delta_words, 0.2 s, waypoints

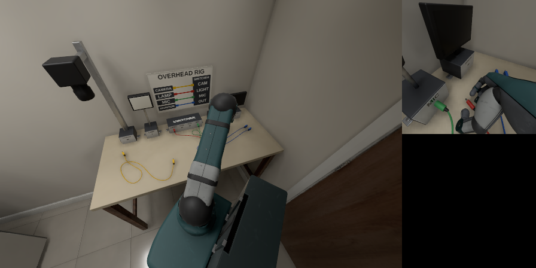R 174 709 791, -42 82 38, 88 26 41, 21, tips 17 22 106, 17 72 108, 6 44 74. Base. Head -59 47. Camera 1629, 0 73 69, 100 0 0

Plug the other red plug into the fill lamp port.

R right 21 down 12 near 15 tipaway 6 ccw 2 tipright 5t500499500i500500500m500500500
